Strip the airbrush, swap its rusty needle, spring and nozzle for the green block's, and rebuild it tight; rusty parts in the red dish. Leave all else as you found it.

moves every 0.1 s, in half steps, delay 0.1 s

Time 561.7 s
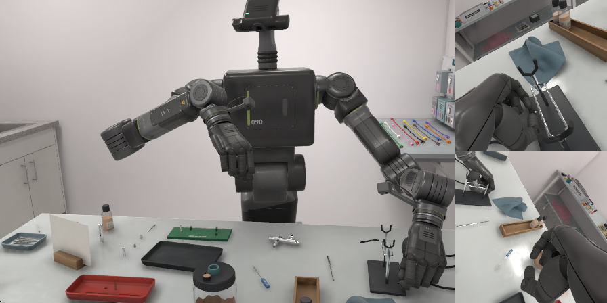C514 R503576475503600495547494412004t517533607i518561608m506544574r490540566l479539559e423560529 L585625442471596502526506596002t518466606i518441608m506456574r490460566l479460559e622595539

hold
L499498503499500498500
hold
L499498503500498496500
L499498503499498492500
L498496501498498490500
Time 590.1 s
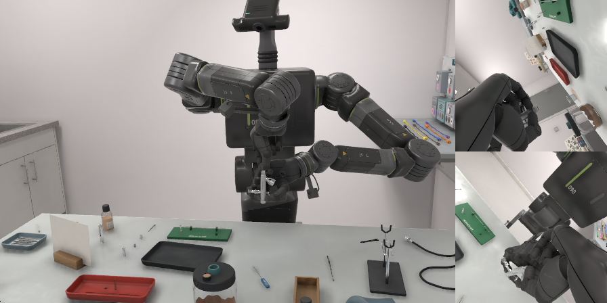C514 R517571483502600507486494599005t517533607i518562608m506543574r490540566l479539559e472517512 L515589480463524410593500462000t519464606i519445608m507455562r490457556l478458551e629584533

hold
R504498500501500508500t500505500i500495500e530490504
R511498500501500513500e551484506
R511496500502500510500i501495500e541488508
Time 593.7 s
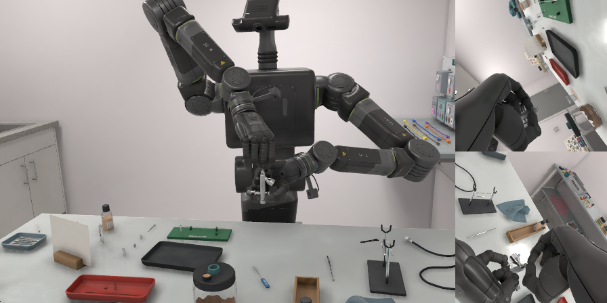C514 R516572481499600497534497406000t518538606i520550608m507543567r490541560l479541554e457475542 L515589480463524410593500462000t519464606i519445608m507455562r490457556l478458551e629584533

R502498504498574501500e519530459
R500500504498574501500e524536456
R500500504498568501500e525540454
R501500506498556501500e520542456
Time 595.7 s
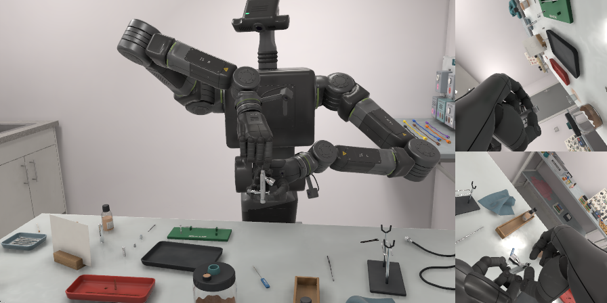C514 R516572482499600496526497403006t517531607i519561608m507543571r491541562l478539556e439497530 L515589480463524410593500462000t519464606i519445608m507455562r490457556l478458551e629584533

R502498499501424497500r499500502l500500502
R504496500501426497500m500500501e459558496
R504496500501428497500e464586483
R503498501502426499500r500500501e473610473
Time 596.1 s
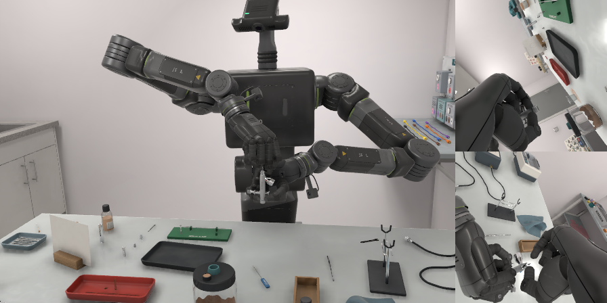C514 R516572481502600498573497432005t517532607i518562608m507543573r490540565l479539559e428506531 L515589480463524410593500462000t519464606i519445608m507455562r490457556l478458551e629584533

R501500502500418500500e489626465
R502500504500410500500e515620460
R503500503502404499500
R506498504503396497500
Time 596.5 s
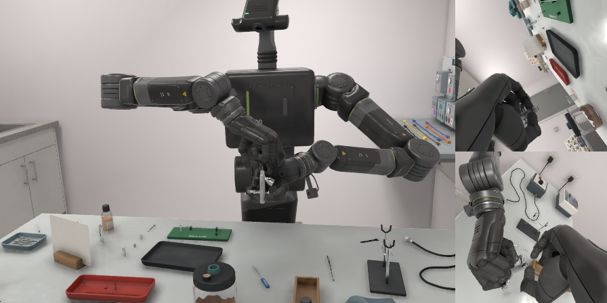C514 R517572481503600500598497482005t517532607i518562608m507543574r490540566l478539559e426529525 L515589480464524410593500462000t519464606i519445608m507455562r490457556l478458551e629584533

R506494504501394497500
R505498506502392499500
R503498507502390499500e608492458
R502500505502392499500e613478465
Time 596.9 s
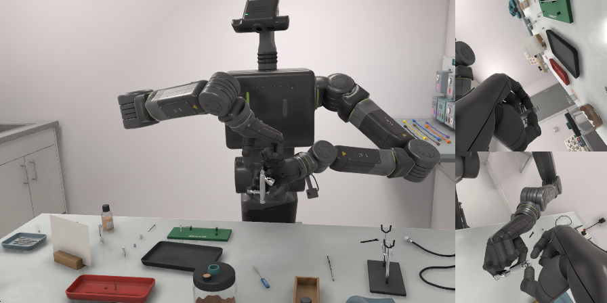C514 R517572482503600505584495553005t517532607i518562608m507543574r490540566l478539559e443538515 L515589480464524410593500462000t519464606i519445608m507455562r490457556l478458551e629584533

R500496504500406500500
R501500506501422502500e582474488 Le499500498
R501498506499434503500e570448495
R498498505498438501500e567420503
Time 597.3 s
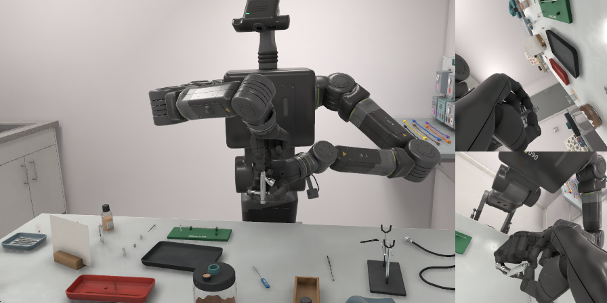C514 R518572483501600508532492594005t517532607i518562608m507543574r490540566l478539559e462534510 L515589480464524410593500462000t519464606i519445608m507455562r490457556l478458551e629584533

R497498503500438500500e573408516
R496496502500450500500e565424519
R496496502500472500500
R496498502
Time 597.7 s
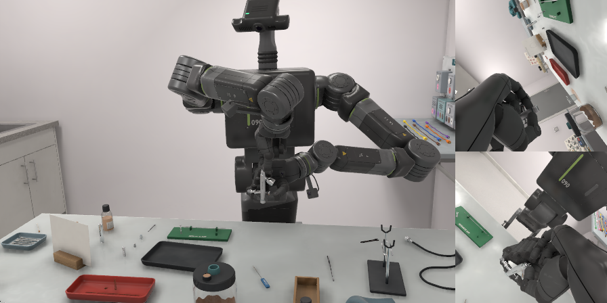C514 R518572483497600508491492599005t517532607i518562608m507543574r490540566l478539559e476517512 L515589481463524410593500462000t519464606i519445608m507455562r490457556l478458551e629584533

hold
hold
hold
hold
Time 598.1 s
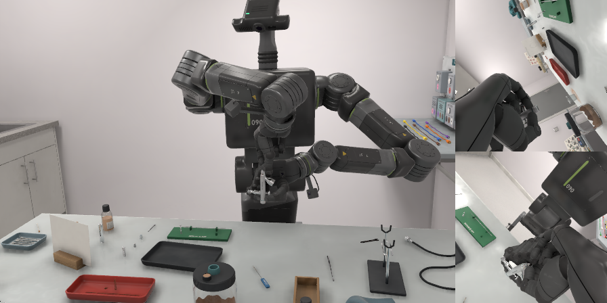C514 R517572483497600508487492599005t517532607i518562608m507543574r490540566l478539559e477516512 L515589480463524410593500462000t519464606i519445608m507455562r490457556l478458551e629584533

R499500503t500504500i500496501e509494500
R498500501502500499500t500505500e510496502
Ri501495500e507498501
Ri501494500 Lt500480488i505521484
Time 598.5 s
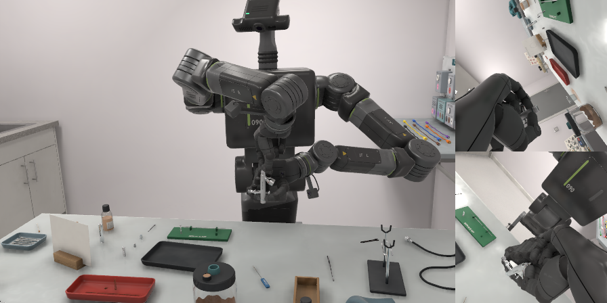C514 R517572483497600508487492599001t517535607i518559609m507543574r490540566l478539559e478515512 L515589480463524410593500462000t519464606i519445608m507455562r490457556l478458551e629584533

Ri501494500
R497498503500504500500t500501500i500495500
R497498503500506500500t500502500i500497499e490510498
R499498503500510500500t500503500i500498499e488514497
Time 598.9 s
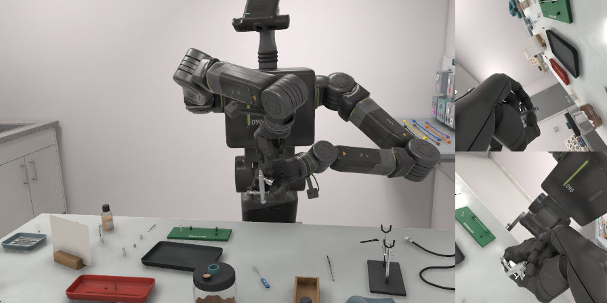C514 R517572483497600509488491599000t517537607i519553609m507543574r490540566l478539559e478515512 L515589480463524410593500462000t517464606i519445608m507455562r490457556l478458551e629584533

R498498501498522501500t500504499e481512496
R498498501498536501500t500502499e467514495
R498498501498550501500t501502498i501497498m500500499r500500499l501501499e447522495
R498498501498564501500m500500497r500500497l501501498
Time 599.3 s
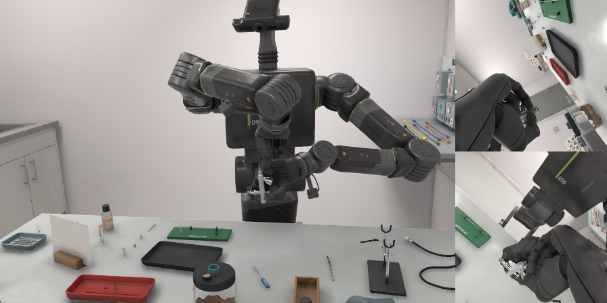C514 R518572483498600508503492600000t517540607i519552608m507543574r490540566l478539559e474518512 L515589480463524410593500462000t517464606i519445608m507455562r490457556l478458551e629584533

R496498500498572501500l501500497e419526501
R496498500498574501500t500502499m500500497r500500497l500500498
R496498502498574501500m500500497r500501498l500501498e415524511
R498496501498572501500r500501498
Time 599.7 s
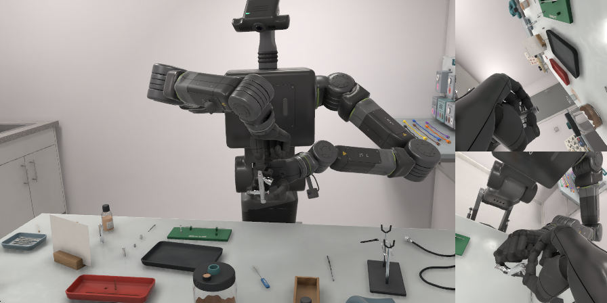C514 R518572482500600507549493587000t518540606i520551607m507543571r490540563l479539557e458522512 L515589480463524410593500462000t517464606i519445608m507455562r490457556l478458551e629584533

R498498501498574501500
R498496501498572501500 Lt502484491i504518486
R498498501498572501500 Lt502489494i503514489m500500499r500499499l500499499
R498498501498572501500r500500499e441476535 Lt501493496i502511492
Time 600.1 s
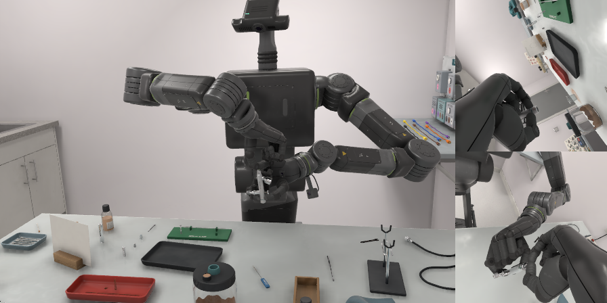C514 R517572482502600505586495550000t518540606i520551607m507543569r490541561l479540555e442523517 L515589480463524410593500462000t516464606i519445608m507455562r490457556l478458551e629584533

R498498501498574501500 Lr500500499
R498498501498572501500e459454540 Lt502492497i501510493l500500501
R498498501498572501500
R498496501498572501500
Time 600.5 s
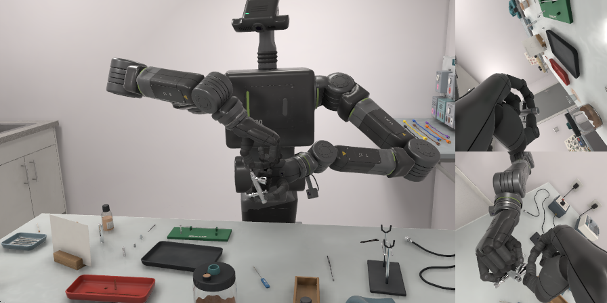C514 R517572481503600502600497500000t518540606i520551607m507543569r490541561l479540555e431516525 L515589480463524410593500462000t516465606i522445607m507455561r490456555l478457550e629584533

R499496503498572501500e508414538
R501498502498574501500 Lt502490495i502511493m500500501r500500501
R502498504498574501500e583362549
R502498504498572501500 Lt501489495
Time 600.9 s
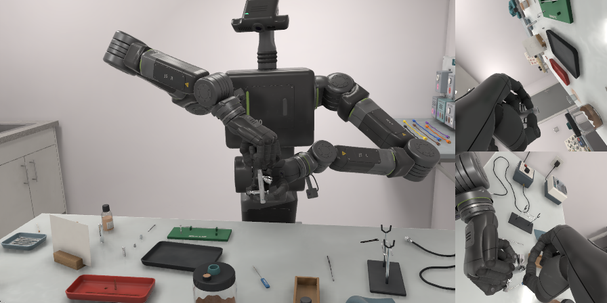C514 R516572481503600500587497451000t518540606i520551607m507543569r490541561l479540555e433499533 L515589480463524410593500462001t517465606i519445607m507455562r490457555l478458551e629584533

R499496503499560503500e620390549 Li503512492
R496496502499550503500t500501499i500498499e579442530 Lt501488494
R496498502500544500500e542476512
R496498500498548501500e525490502 Lt501487493i503513491
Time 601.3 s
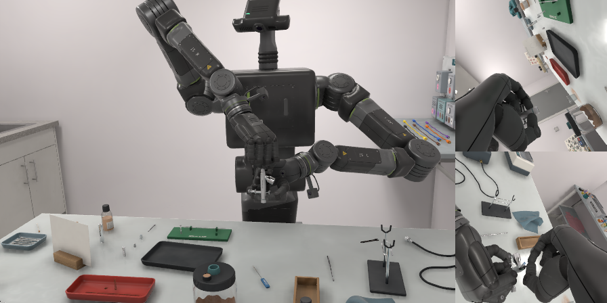C514 R516572481501600498558498419000t517540606i520551607m507543569r490541561l479540555e454477542 L515589481463524410593500462001t518465606i519445607m507455562r490457556l478458551e629584533

R496498502498558501500e510506489
R499498503498568501500e505518476 Lt501486493
R500496504496574502500e510524467
R502498504496574502500e520530461 Lt501485492i503515490
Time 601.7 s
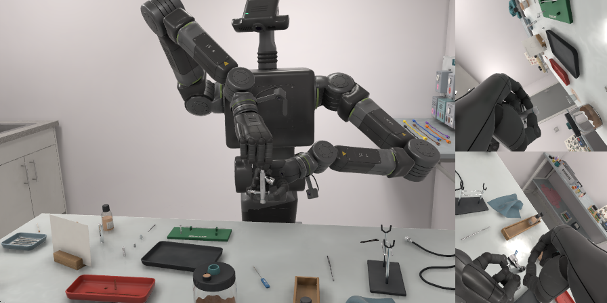C514 R515572481499600497522497403000t517539606i519551607m507543569r490541561l479540555e457477540 L515589480463524410593500462001t518465606i519445607m507455562r490457556l478458551e629584533

R502498504498574501500m500501500e524536456 Lt502483491i504516488
R500500504500568500500e525540454 Lt502481489i504518486
R500500504501556502500e520540456 Lt503479488i505520485
R500502504501540502500e513534466 Lt503479487
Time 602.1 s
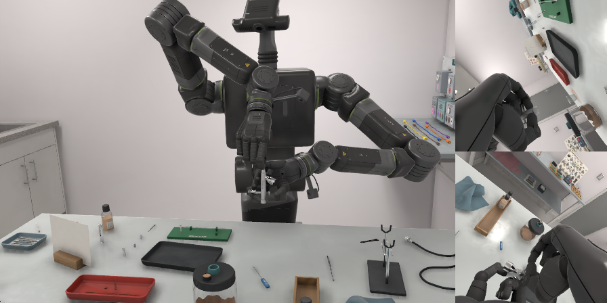C514 R515572481497600496471495404000t517539605i519551607m507544568r490541561l479540555e461484532 L515589480463524410593500462000t518465606i519445607m507455562r490457556l478458551e629584533

R500502504501520502500
Rt501502500 Li505520484
Rm500500499r500501499l500500499
hold
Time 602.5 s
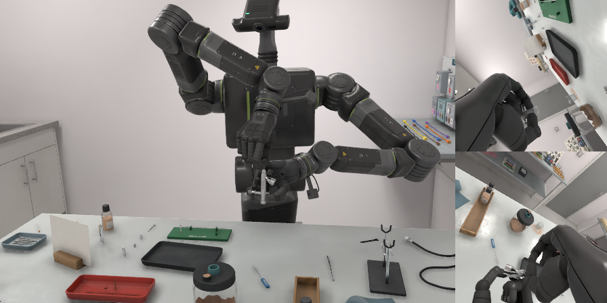C514 R515572482495600497455495411000t517539605i519551607m507544568r490541561l479540555e463488528 L515589480463524410593500462000t518465606i519445608m507455562r490457556l478458551e629584533

hold
R500502504499498498500t500499500i500501500m500500501r500500501l501500501e491508495
R500502504499496498500t500495500i499506500m500499503r500498503l500500502e483514492
R497502503501484497500t500492502i498510500m500499504r500499505e467522490
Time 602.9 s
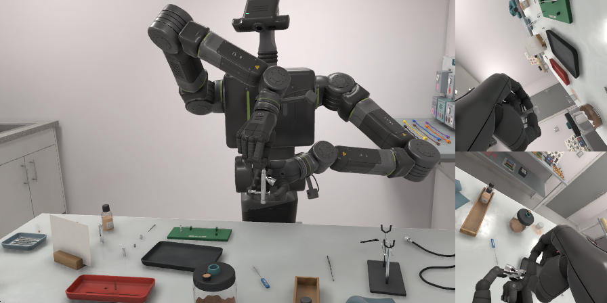C514 R516572482495600497455495411000t517540605i519551608m507544568r490542560l478540555e462488528 L515589480463524410593500462000t518465606i519445608m507455562r490457556l478458551e629584533

R497500503502468499500t501492502i499509500m500499504r500499505l500500502
R499500503502444499500r500500502
R498500501501424497500t500495501m499500502r500500502l500500502
R498502501501406497500m499501502r500500501
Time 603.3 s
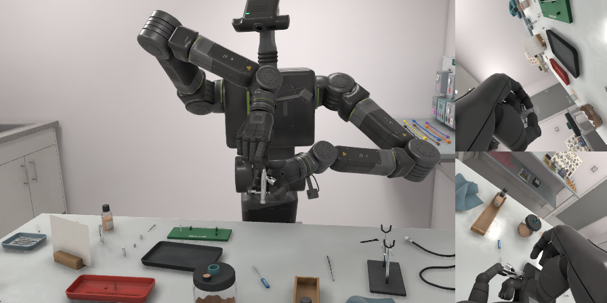C514 R516572482497600496475496403004t518533606i518561607m507543572r490540565l478540557e454492527 L515589480463524410593500462000t518465606i519445608m507455562r490457556l478458551e629584533

R498502501501398497500e401540522
R500500500501404497500t500498501l501499501
R502496499501416497500
R503496501501424497500t500501500
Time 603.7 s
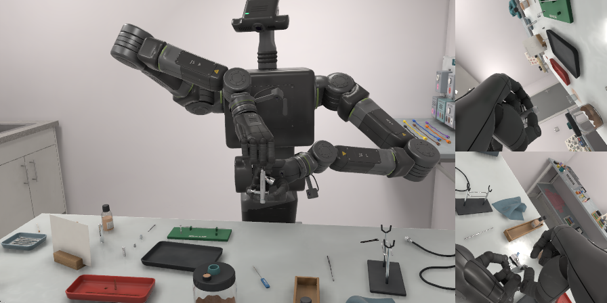C514 R516572481500600497541497409008t517530607i518562608m506544574r490540566l478540559e435499531 L515589480463524410593500462000t518465606i519445608m507455562r490457556l478458551e629584533

R504496500500428496500t500502499
R504498500498430496500e463584486
R502498499499430498500t500502500e470608476
R501500502502422499500e491626465
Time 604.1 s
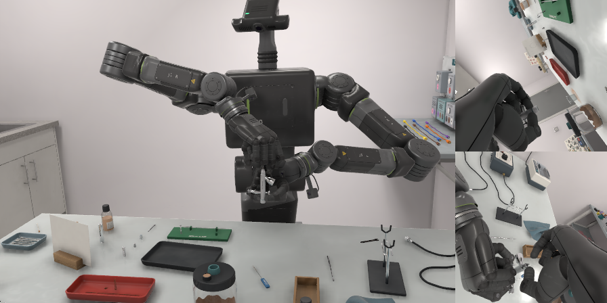C514 R517572481503600499581496442007t517531606i518562608m506544574r490540566l479539559e426511530 L515589480463524410593500462000t518465606i519445608m507455562r490457556l478458551e629584533

R501498502502412499500e515620460
R502500504501404497500
R504498505501396497500
R507496506499394498500
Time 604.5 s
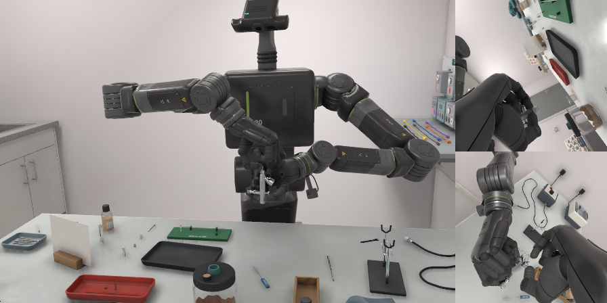C514 R517573481504600503600496498005t518532607i518562608m506544574r490540566l479539559e429534523 L515589480464524410593500462000t518465606i519445608m507455562r490457556l478458551e629584533

R507498506501392497500
R504498505501390497500e609492456
R502498505502390499500
R501496506500404500500e604478473
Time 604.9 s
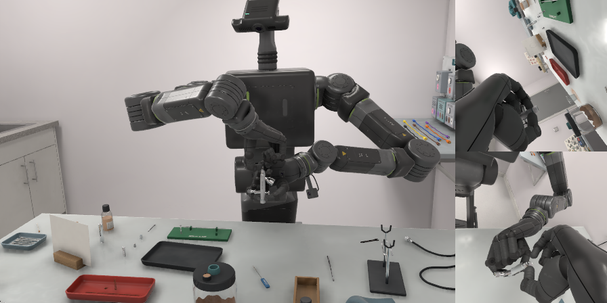C514 R518572482504600507573493567005t518533607i518562608m506544574r490540566l479539559e447537513 L515589480464524410593500462000t518465606i519445608m507455562r490457556l478458551e629584533

R501498506500420500500e584472487
R500498504498432501500e570448495
R500498504498436501500e568422505
R498498505498440501500e573408511
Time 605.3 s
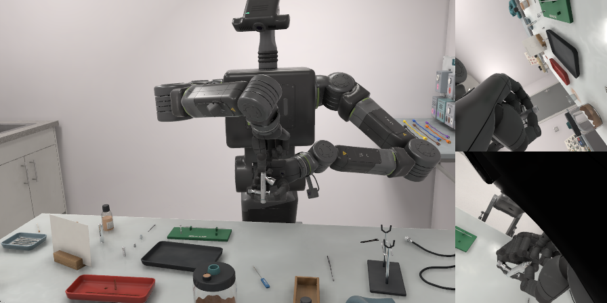C514 R518572483500600509522491597005t518533607i518562608m506544574r490540566l479539559e465531510 L515589480463524410593500462000t518465606i519445608m507455562r490457556l478458551e629584533

R497494503500448500500e569420517
R496498502500470500500
hold
hold
